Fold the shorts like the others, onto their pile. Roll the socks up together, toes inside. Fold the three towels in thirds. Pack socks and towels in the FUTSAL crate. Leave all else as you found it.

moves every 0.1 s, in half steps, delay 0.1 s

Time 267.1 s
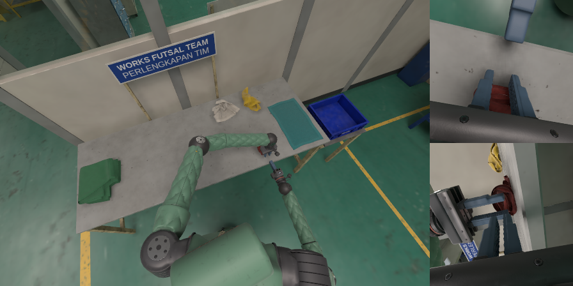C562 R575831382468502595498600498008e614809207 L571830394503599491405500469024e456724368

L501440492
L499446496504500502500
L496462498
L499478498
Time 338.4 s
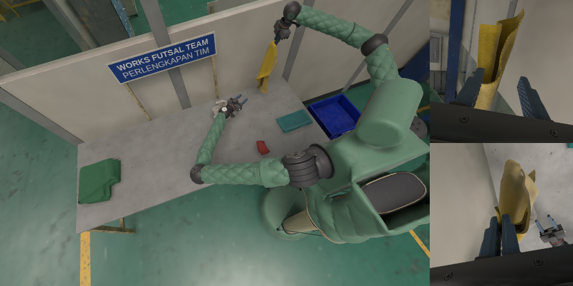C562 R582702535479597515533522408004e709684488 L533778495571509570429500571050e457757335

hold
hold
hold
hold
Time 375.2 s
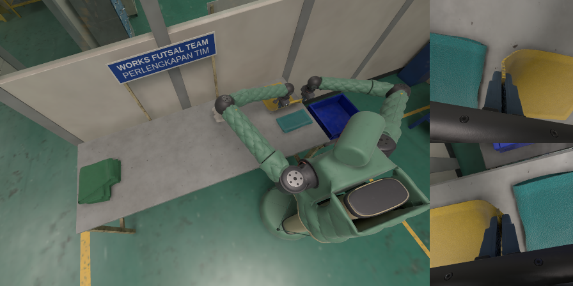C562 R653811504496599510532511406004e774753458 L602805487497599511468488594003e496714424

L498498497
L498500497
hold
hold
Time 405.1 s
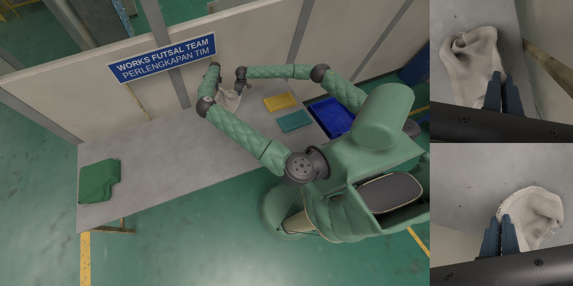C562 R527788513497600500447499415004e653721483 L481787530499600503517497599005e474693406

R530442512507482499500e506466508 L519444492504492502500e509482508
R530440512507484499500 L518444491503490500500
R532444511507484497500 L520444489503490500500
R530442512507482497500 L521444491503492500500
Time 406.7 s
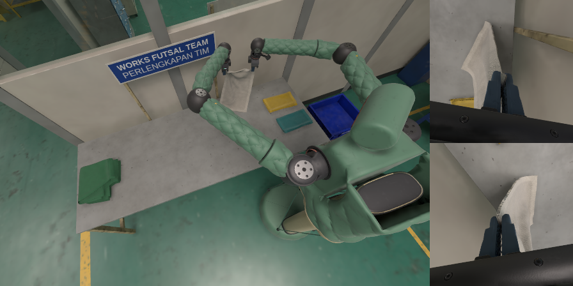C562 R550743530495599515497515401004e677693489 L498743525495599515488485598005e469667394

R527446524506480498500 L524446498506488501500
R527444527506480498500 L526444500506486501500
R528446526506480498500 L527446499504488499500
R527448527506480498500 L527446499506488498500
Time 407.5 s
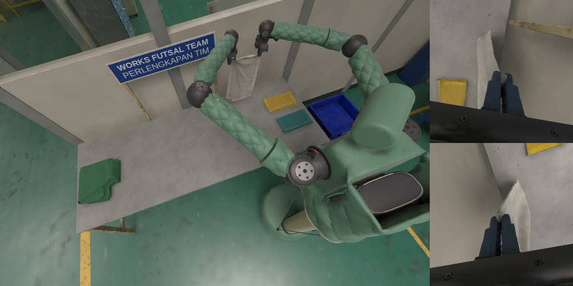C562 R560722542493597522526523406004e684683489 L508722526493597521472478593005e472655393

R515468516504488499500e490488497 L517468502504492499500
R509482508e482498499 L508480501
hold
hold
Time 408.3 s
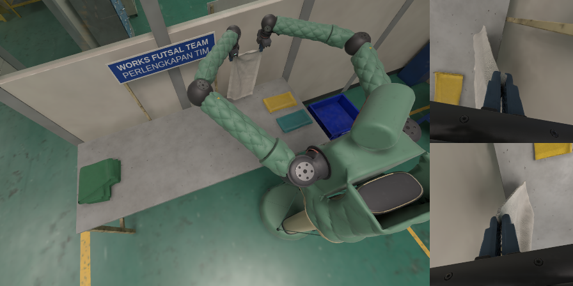C562 R562718545492597523531525408004e685680488 L509718527492597523469476592005e473653393

hold
hold
hold
hold
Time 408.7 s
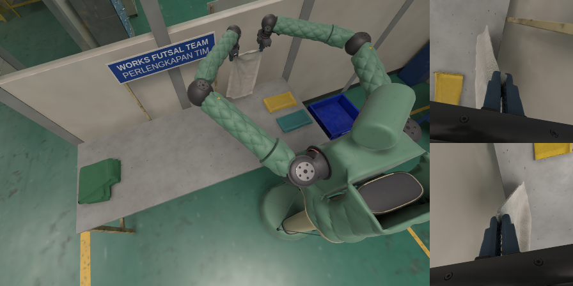C562 R562718545492597523531525408004e685680488 L509718527492597523469476592005e473653393

hold
hold
hold
hold
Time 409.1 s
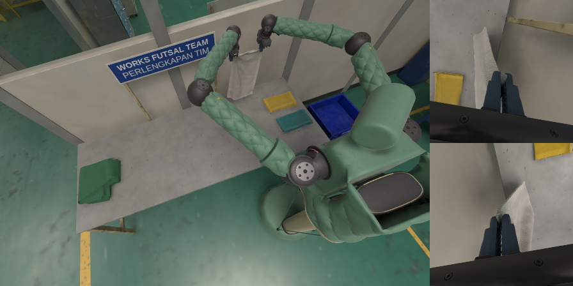C562 R562718545492597523531525408004e685680488 L509718527492597523469476592005e473653393

L503496498
hold
hold
hold
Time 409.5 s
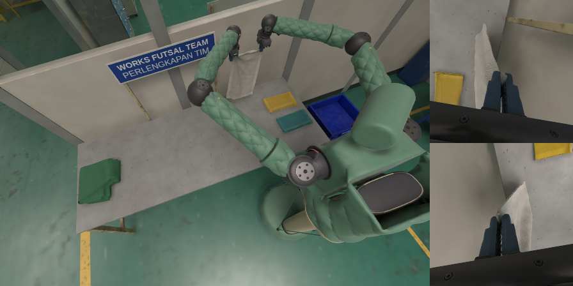C562 R562718545492597523531525408004e685680488 L509718527492597523469476592005e473653393

hold
hold
hold
hold
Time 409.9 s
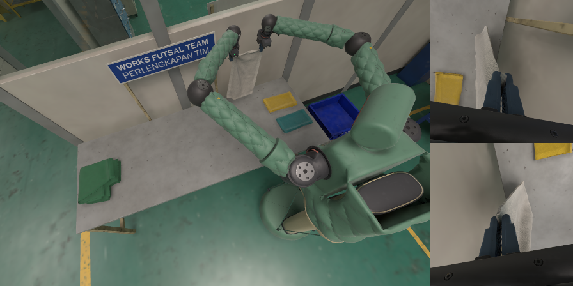C562 R562718545492597523531525408004e685680488 L509718527492597523469476592005e473653393

hold
hold
hold
hold
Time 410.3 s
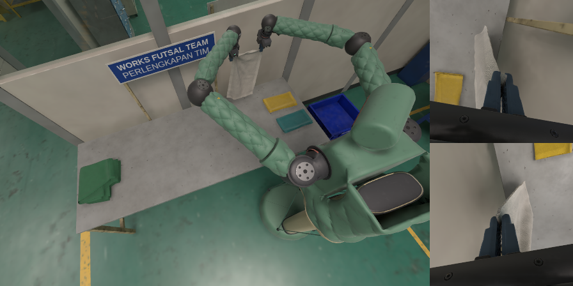C562 R562718545492597523531525408004e685680488 L509718527492597523469476592005e473653393

hold
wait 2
L502500499
R500498500 L502504499503498500500
R497500500503500500500 L500508500504498502500
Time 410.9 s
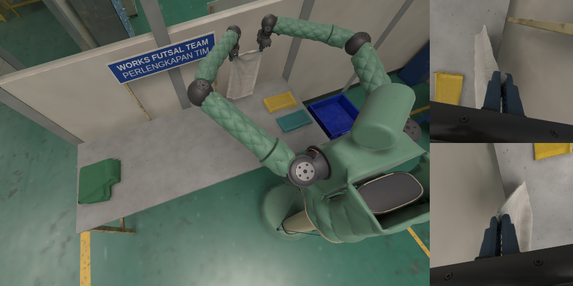C562 R562718545492597523531525408004e685680488 L509719527492597523469476592005e473653393

R497502500504498502500 L498512501504500502500
R497504500504498502500 L498514501504500502500
R497504500504500502500 L501514502504500502500
R497506500504500502500 L501514502506500501500
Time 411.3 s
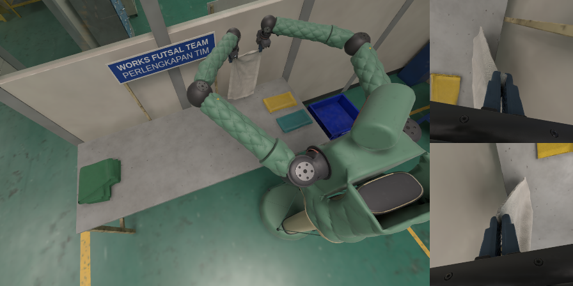C562 R560720545491596525531527409004e685681488 L508722527491596525469473591005e472655392

R499506498504500502500 L500514500506500501500
R502506499504498502500 L502514499505498503500
R502506499504498502500 L504514499505498503500e510516522
R502508499504500502500 L504514499504500502500e510516522
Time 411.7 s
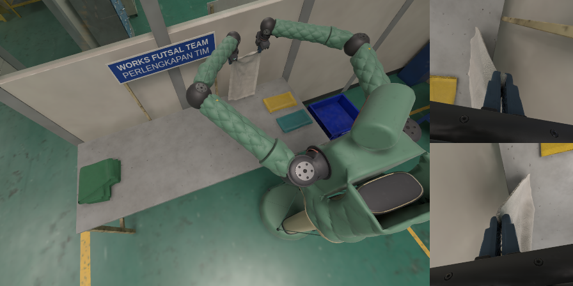C562 R560721545490595528531530410004e685682489 L508726528490595528469470590005e471656392

R502508499504500502500 L503514500506500501500e508518519
R502508499505500503500 L502516499506500501500
R503510498505500503500 L503516498504500502500
R503510498506500501500 L503514498504500502500
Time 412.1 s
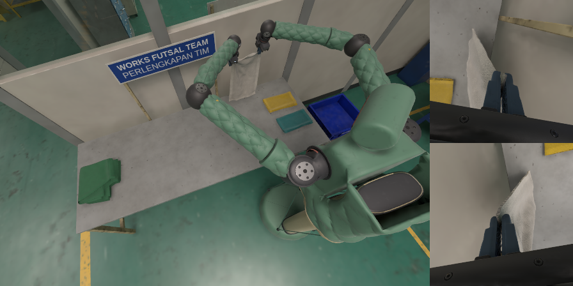C562 R559724546489594531530533411004e687684489 L508730528489594531469467589005e470657391

R503510498 L504512499504500502500
R503508498504500502500 L503510498504500502500
R503506498 L503506498
R503502498 L503500498503500500500
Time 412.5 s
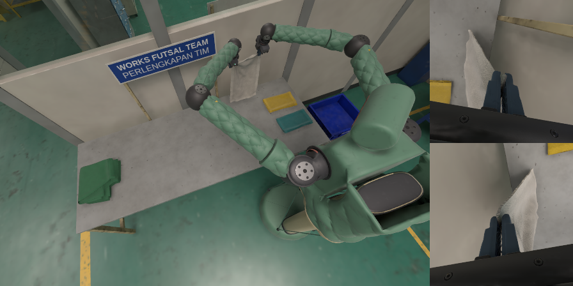C562 R559727546488594533530535411004e687685489 L508734528488593533470465588005e470659391

hold
L503496498
hold
hold
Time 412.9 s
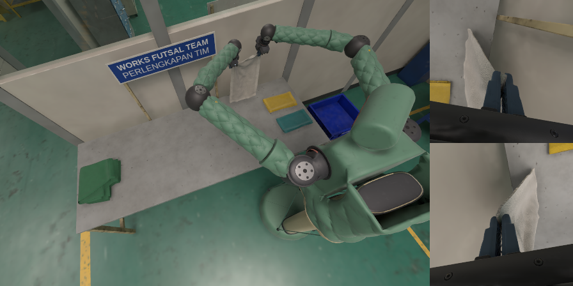C562 R559727545488593534530535411004e687685489 L508734528488593534470464588005e470659391

hold
hold
L503498498
hold
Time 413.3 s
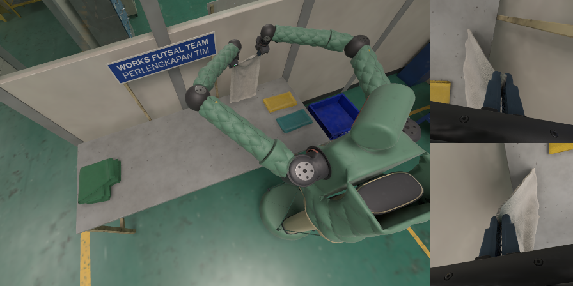C562 R559727545488594534530535411004e687685489 L508734528488593534470464588005e470659391

hold
hold
hold
R505506493503500500500 L505504493503498500500
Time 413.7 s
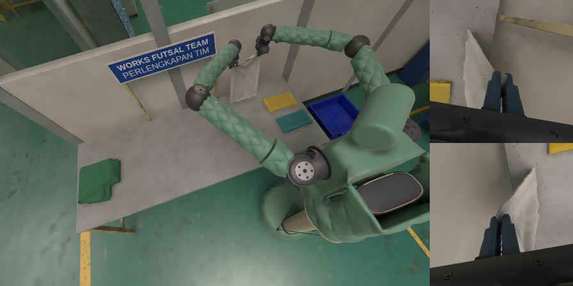C562 R559727545488594534530535411004e687685489 L508734528488593534470464588005e470659391

R507516487504500502500 L507514487
R510528477505500503500e504520502 L510526477504500502500e499516508
R515534470507500502500 L512532470507500502500e495516504
R518534462 L516534462e493520501
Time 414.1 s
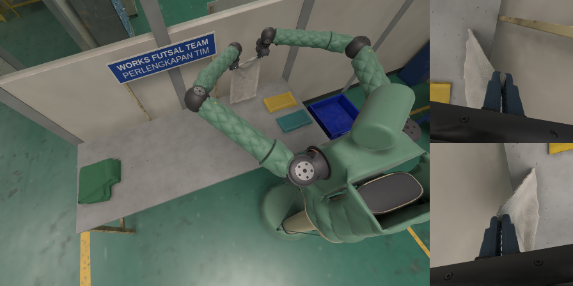C562 R560732542487592536530538413004e691687489 L509739525487592536470462587005e467660389

R516532456 L518532458e493522501
R516526456 L518526455e494518499
R518526455497500500500 L518524455497500500500e494516499
R518524452 L518522452e494516499
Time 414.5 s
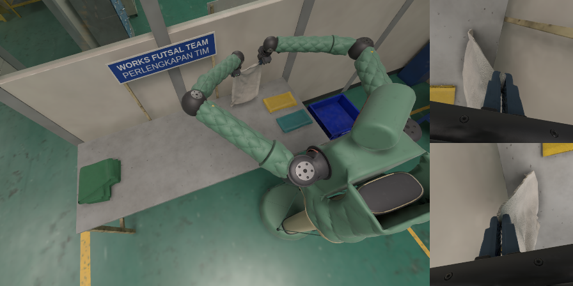C562 R563739534487592538530540413004e696690489 L512746516487592537470460587005e464661384

R520520451 L520520451e493514498
R521522450 L520520451499500498500e493518498
R520520451497500500500 L520520451e494518499
R518522452 L517522451497500500500e496518501
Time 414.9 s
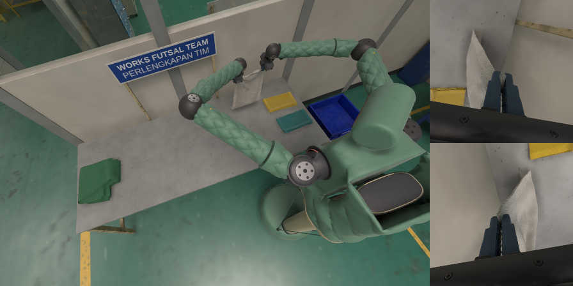C562 R567745524488592536530538413004e701692489 L515751506488593536469462587005e461662380

R518522452496498498500 L518522452497500500500e497516502
R520524451 L520524451497500500500e496516501
R518524452497500500500 L520524451497500500500e494516499
R518524452497500500500 L518524452496500498500e496516501
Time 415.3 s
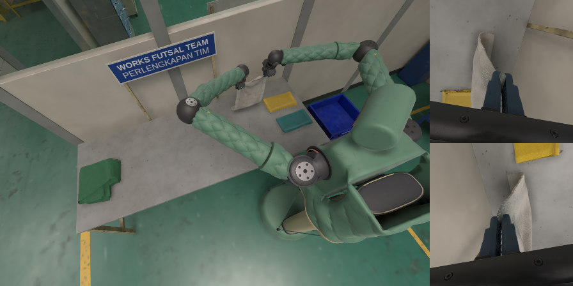C562 R570750514488593534531536412004e704695489 L519756496488593534470464588005e459664376

R518526452496500498500 L519524454e497518502
R519528454 L519528454496500498500e497518502
R518530455497500500500 L518530455e497518502
R518530458496500498500 L516530456497500500500e498516504
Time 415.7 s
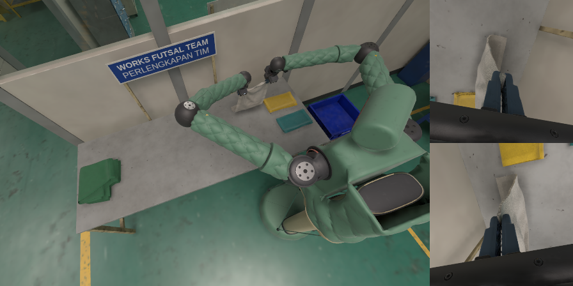C562 R574756504489594532531534411004e706698489 L522763487489594531469467589005e457666374

R516532459496500498500 L518530458496500498500
R516534459496500498500 L516534459496500498500
R516536459 L516536459496500498500
R514536460496500498500 L516536459496500498500
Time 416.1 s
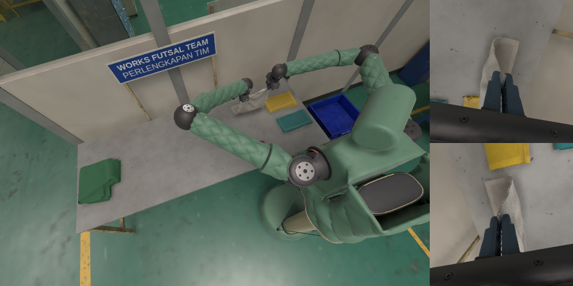C562 R577764495490595529531531410004e708702488 L525770478490595529469469590005e455669372

R516536462494500499500 L516536462
R516538462494500499500 L514538463497500500500
R516538462e498524497 L516538462494500499500e496536508
R516536462496498498500e496518498 L516534462494500499500e494550505
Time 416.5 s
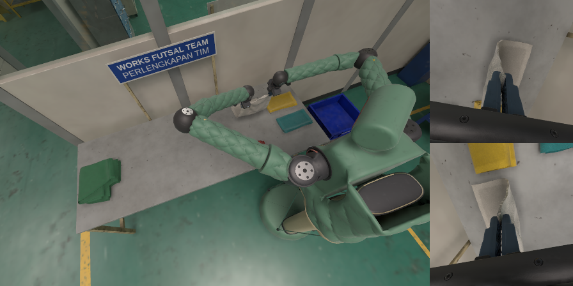C562 R579772488491596526531528409004e709707488 L528779470491596527469472591005e453674371

R516538462 L516538459496498498500e490550500
R514538460496500498500 L516538462496498498500
R516536462494500499500 L514536463496500498500
R517536461493500498500 L516536462494500499500
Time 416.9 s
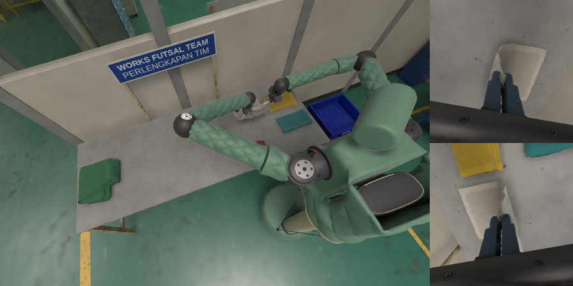C562 R582781480492597524532525409004e710711487 L530787462492597524468475591005e451682370

R517536461493500498500 L517536461493500498500
R516536462 L517536461
R516538462494500499500 L514538460496500498500e501518507
R514536460493500498500 L514536460493500498500
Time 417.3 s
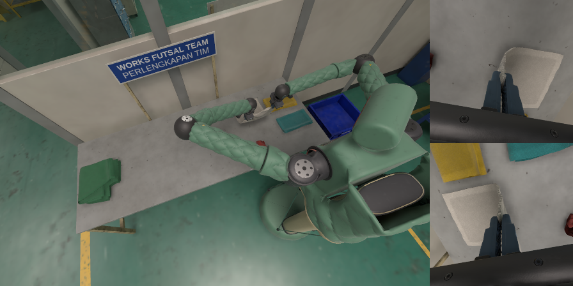C562 R585789472493598520532522408004e711717487 L533796454493598520468478592005e451686369

R514538460492500496500 L516536462493500498500
R516538462492500496500 L517538461492500496500e500546503
R516538462493500498500e498524497 L514538460490500497500e493558498
R516538462493500498500 L514538460490500497500
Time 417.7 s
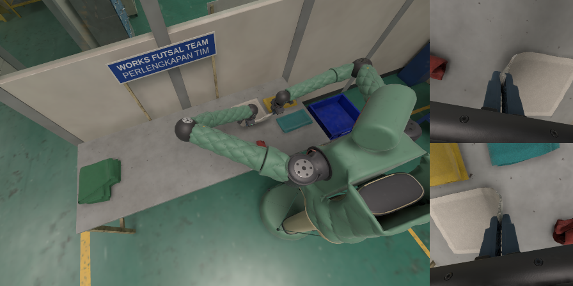C562 R587798464495599515532516407004e711723486 L536805446495599515468484593005e450694368

R516536462493500498500 L514534463493500498500
R514534466493500498500 L513532469495500497500
R510518477494500499500 L511520478496500498500
R506508488 L507510487
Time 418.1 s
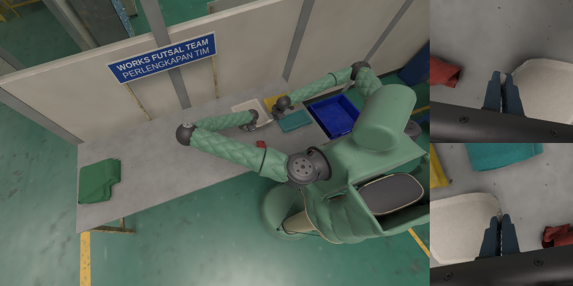C562 R590805457496599511532511406004e711727485 L538812440497599511468489594005e450699368

hold
R502498499
hold
hold
hold
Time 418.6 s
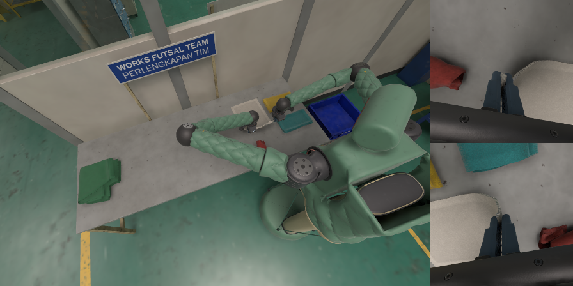C562 R590806456496599510532511406004e711728485 L538813439497599510468489594005e450699368

hold
R502500499
hold
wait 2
R501500504493500498500 L501502504493500498500
